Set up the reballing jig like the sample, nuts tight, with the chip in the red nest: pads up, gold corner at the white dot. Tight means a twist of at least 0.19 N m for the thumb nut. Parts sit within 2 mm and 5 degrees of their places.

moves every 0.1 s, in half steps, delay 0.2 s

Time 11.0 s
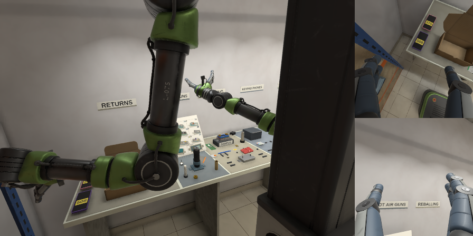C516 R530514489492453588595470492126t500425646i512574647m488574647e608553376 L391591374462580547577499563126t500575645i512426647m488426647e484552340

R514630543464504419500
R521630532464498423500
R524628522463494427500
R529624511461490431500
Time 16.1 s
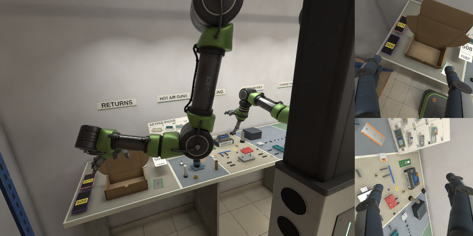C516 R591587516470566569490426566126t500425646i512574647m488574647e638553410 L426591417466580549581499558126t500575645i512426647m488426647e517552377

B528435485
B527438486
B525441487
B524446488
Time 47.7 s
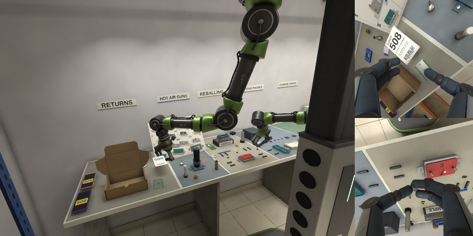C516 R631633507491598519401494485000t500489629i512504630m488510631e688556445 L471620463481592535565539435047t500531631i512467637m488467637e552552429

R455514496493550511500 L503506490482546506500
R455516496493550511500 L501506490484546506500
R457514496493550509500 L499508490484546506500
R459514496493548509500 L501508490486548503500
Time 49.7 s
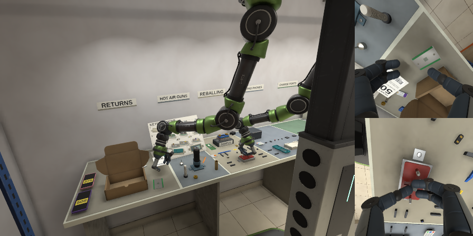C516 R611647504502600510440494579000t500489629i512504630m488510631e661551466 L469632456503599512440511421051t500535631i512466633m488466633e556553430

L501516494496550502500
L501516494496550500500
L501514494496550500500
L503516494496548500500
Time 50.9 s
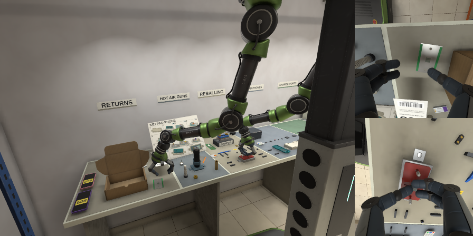C516 R611647504502600510439494579000t500489629i512504630m488510631e661551466 L470641454509600501402509482051t500535631i512466633m488466633e558554428

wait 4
L504498500
L506496497
hold
L504496498
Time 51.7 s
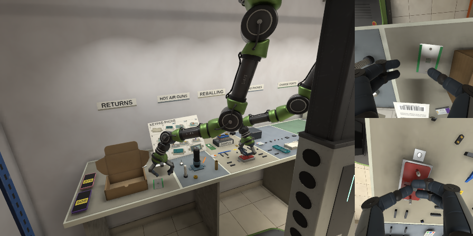C516 R611647504502600510439494579000t500489629i512504630m488510631e661551466 L470642454509600501402509483051t500535631i512466633m488466633e558554428

hold
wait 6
R504502500
R504506502
R504508502502498500500
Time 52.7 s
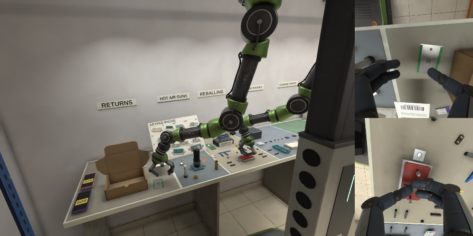C516 R611647504502600510439494579000t500489629i512504630m488510631e661551466 L470642453509600501402509483051t500535631i512466633m488466633e558554428

R502508502
R502508500
R502506498500498500500
R502504498
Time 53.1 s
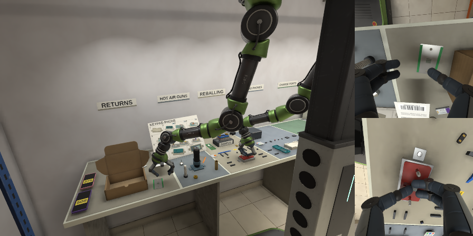C516 R612649504502599510439493579000t500489629i512504630m488510631e660551466 L470642454509600501402509483051t500535631i512466633m488466633e558554428

R502502496
hold
R501500494
hold
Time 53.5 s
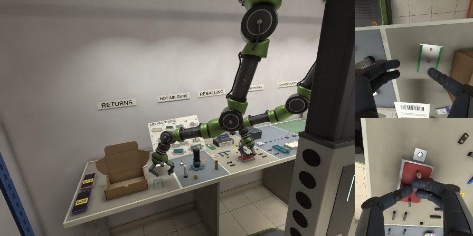C516 R612649504502599510438493578000t500489629i512504630m488510631e660551466 L470642454509600501402509483051t500535631i512466633m488466633e558554428

R499500494498500500500
R502500496494500501500
R500500498490500503500
R502500500488502503500
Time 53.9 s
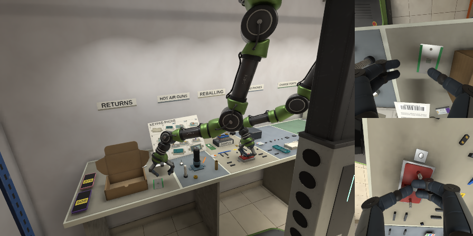C516 R611650503502600509438495578000t500490629i512504630m488510631e660551467 L470642454509600501402509483051t500535631i512466633m488466633e558554428

R502500500488502503500
hold
hold
hold
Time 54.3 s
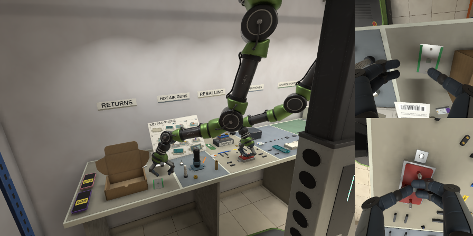C516 R611650503501600503439498579000t500490629i512504630m488510631e659550469 L470642454509600501402509483051t500535631i512466633m488466633e558554428

hold
Rt500499500i500503500m500499499
Rt500496500i500507500m500503499
Rt500494500i500510500m500505499
Rm500506500
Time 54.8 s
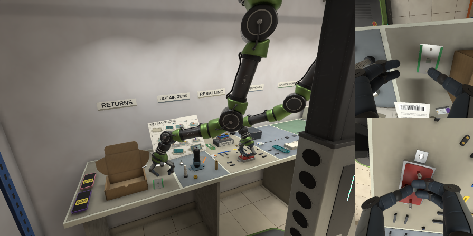C516 R611650503501600503439498579002t500489629i512507630m488510631e658550469 L470642454509600501402509483051t500535631i512466633m488466633e558554428

Rt500495501m500504500
Rt500496501
hold
Rt500497501
Rt500497502
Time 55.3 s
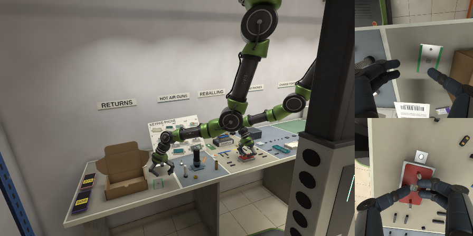C516 R611649503501600502439499579015t500483629i512515630m488515630e658550469 L470642453509600501402509483051t500535631i512466633m488466633e558554428

hold
Rt500498502
hold
L504506500
R502498498 L504518502
R502490498 L508536501
R502478498 L510550503
R504462502502498502500t500500501 L510552503
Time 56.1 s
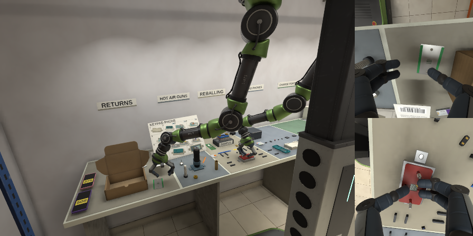C516 R611649503501600502439499579016t500482630i512515630m488515630e659550469 L470646454509600501402509483051t500535631i512466633m488466633e558554428

R508450503506496503500t500502499 L508544501
R515446509515494509500 L506530499
R525448514523490512500 L504520500
R536448519532486515500 L502512500
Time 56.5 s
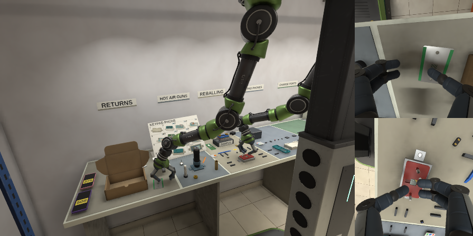C516 R612642504499600505438495578015t500483630i512515630m488515630e664552465 L471653454509600501402509483051t500535631i512466633m488466633e554553430

R547442526538482514500 L504508500
R557432531542480514500 L510508499
R564420536543478510500 L516508500
R570408539545478506500 L522506502t500501501
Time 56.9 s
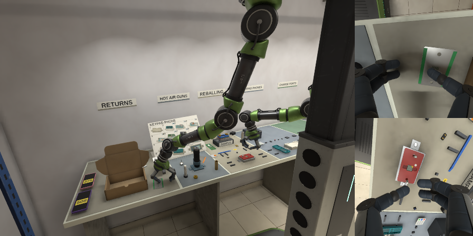C516 R618633508489597524432475569014t500484630i512515630m488515630e677556454 L471654454508600502402508483051t500534631i512466633m488466633e553553430

R575400545542478500500 L528506501
R581398548542476494500 L526504501
R584400552539474488500 L522500500
R588404554536472482500 L510494497500500500500t500499501
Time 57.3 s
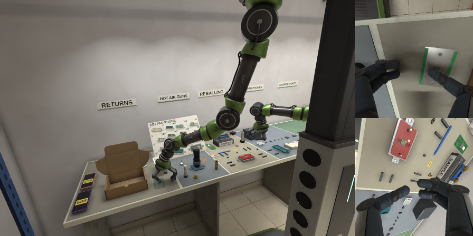C516 R630617516483588544425460552014t500484630i512515630m488515630e690556443 L474654455508600502402508483052t500535631i512466633m488466633e556553430

R588408558534472479500 L493486495500500504500
R592410559532470477500 L473478493499500510500t500499501
R594412561532470475500 L459470490497500514500
R594414559530470475500 L457468490497500514500t500500499
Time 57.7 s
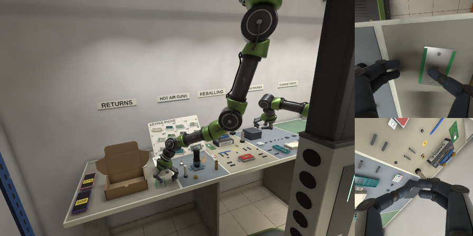C516 R644602526483580557414460530014t500484630i512515630m488515630e696555435 L473652455506600501402506483052t500535632i512466633m488466633e558554429

R592416555528472475500 L461468492t500500499
R581426546524476478500 L473474493
R562440534520482482500
R540462520513488489500
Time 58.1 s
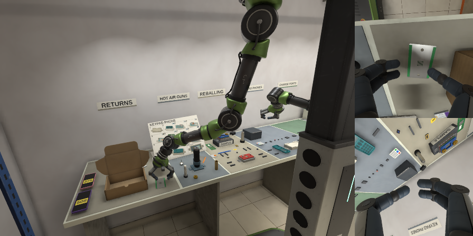C516 R659588535483573566405469510014t500484630i512515630m488515630e698554428 L467648453500600500402500483051t500534631i512466633m488466633e557554429

R521480510
R508492503504498498500
hold
hold
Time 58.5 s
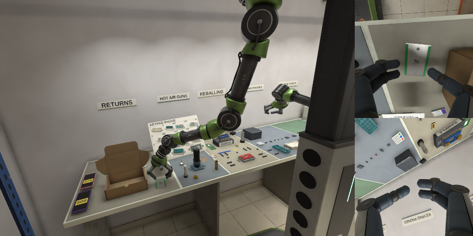C516 R664583538483570569404473503014t500484630i512515630m488515630e698553425 L466647453500600500402500483051t500535631i512466633m488466633e556553429

hold
L500506498
L496516498
L494526499
L496532498
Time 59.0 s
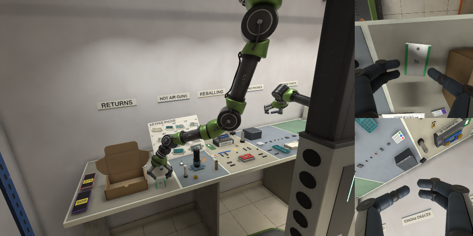C516 R664583538483570570404474503014t500484630i512515630m488515630e698553425 L466647453500600500402500483051t500535631i512466633m488466633e555553429

L498532498
L500528498
L502522500
L502514500
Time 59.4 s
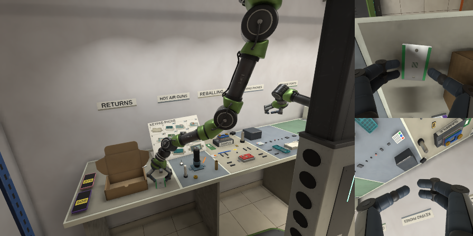C516 R664583538483570570404474503014t500484630i512515630m488515630e698553425 L465653453500600500402500483051t500535631i512466633m488466633e551552431

L502510500
hold
L504506498
Lt500500501i500501500
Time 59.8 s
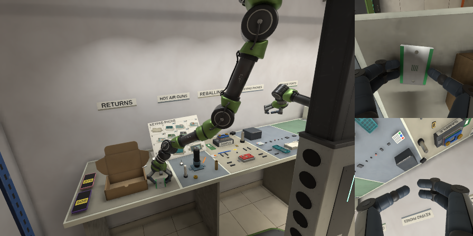C516 R664583538483570570404473503014t500484630i512515630m488515630e698553425 L465655453500600500402500483051t500534631i512466633m488466633e549551431

L502506498500500498500m500501500
Lt500495499i500505498m500505498
hold
Lm500505498
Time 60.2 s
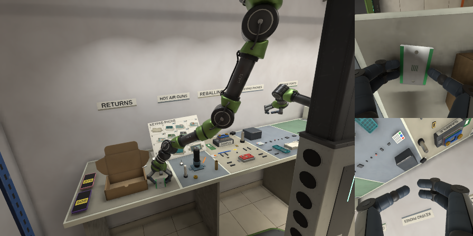C516 R664583538483570570404473503014t500484630i512515630m488515630e698553425 L464655453500600500402500483050t500534631i512467632m488467632e549551431

R502498500 Lt500496499i500505499m500505499
Lt500498499i500502499m500502499
Lt500495498i500503499m500503499
Lt500494498i500504499m500504499
Li500503499
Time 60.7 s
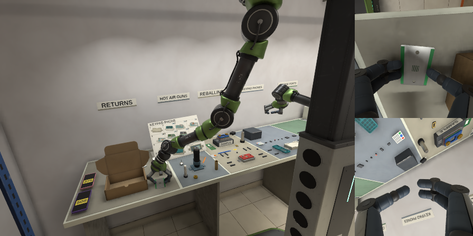C516 R664583538483570570404473503014t500484630i512515630m488515630e698553425 L464655453499600500401499483045t500532629i512470631m488470631e549551432

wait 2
L504500498
L504496498
L504484498
L504468500500500500500
L504442500503500506500
L506418503503500510500
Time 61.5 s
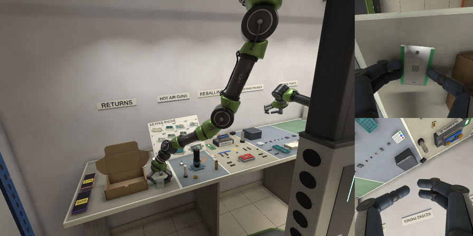C516 R664583538483570570404474503014t500484630i512515630m488515630e698553425 L464654453500600500402500483045t500532629i512470631m488470631e551552431

L513394511506500520500
L520382520509502527500
L528386535511506535500
L529394549516510541500
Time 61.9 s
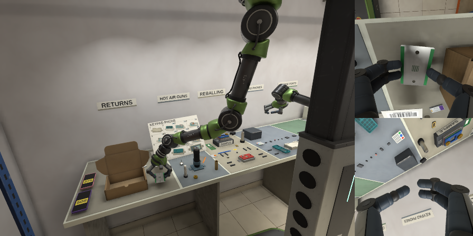C516 R664583538483570570404474503014t500484630i512515630m488515630e698553425 L465641454493600502402494483045t500532629i512470631m488470631e564555427

L529412566518514542500
L526430578518516542500
L525446588520518542500
L526456596520522540500
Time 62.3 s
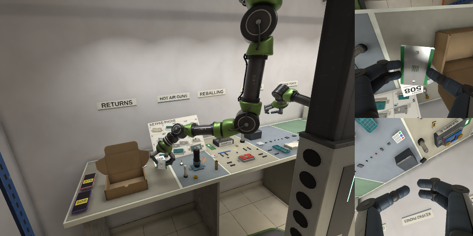C516 R664583538483570570404474503014t500484630i512515630m488515630e698553425 L469624463472595511405474487045t500532629i512470631m488470631e578556421

L528466604522524540500
L533472611522526538500
L542480616523528534500
L550482620523532532500
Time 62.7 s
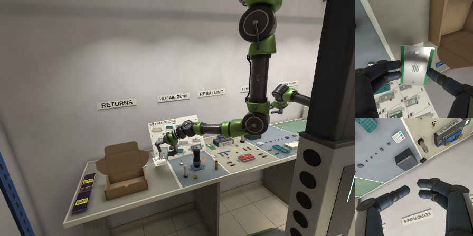C516 R664583538483570570404474503014t500484630i512515630m488515630e698553425 L473617479453585525412453493045t500532629i512470631m488470631e583556418

L562488618523532528500
L570490618520534524500
L582494615518534520500
L589494608516534517500
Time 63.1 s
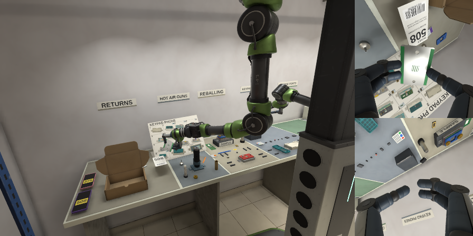C516 R664583538483570570404474503014t500484630i512515630m488515630e698553425 L481614499445571543421439501045t500532629i512470631m488470631e582556417

L600498597513534511500
L609500588511534507500
L618502575504534504500
L623504564500534500500
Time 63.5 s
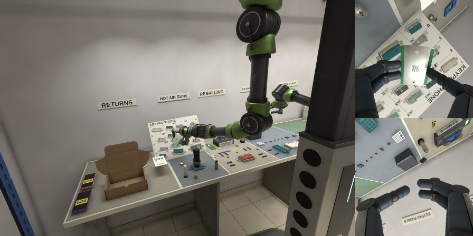C516 R664583538483570570404474503014t500484630i512515630m488515630e698553425 L496614517449562559428432510045t500532629i512470631m488470631e581556416

L628504552496532496500
L633506541493532495500
L635506529489532493500
L638508517485534491500
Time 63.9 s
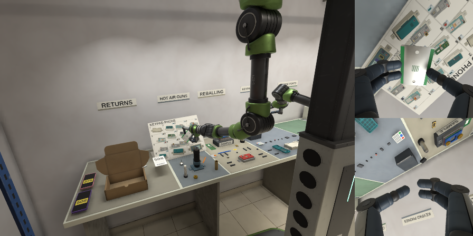C516 R664583538483570570404474503014t500484630i512515630m488515630e698553425 L516615528460563567431431523045t500532629i512470631m488470631e581556413

L639508504479534490500
L640510494475534488500
L639512482471532489500
L636512475469532489500
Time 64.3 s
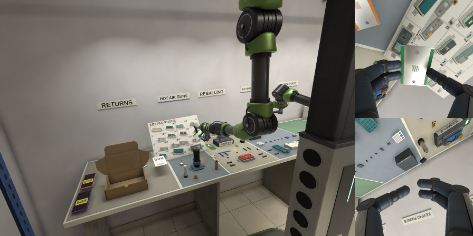C516 R664583538483570570404473503014t500484630i512515630m488515630e698553425 L539616531475570567434438541045t500532629i512470631m488470631e581555407

L633514467465530489500
L631516459463530490500
L626518453461530492500
L624520450459530492500
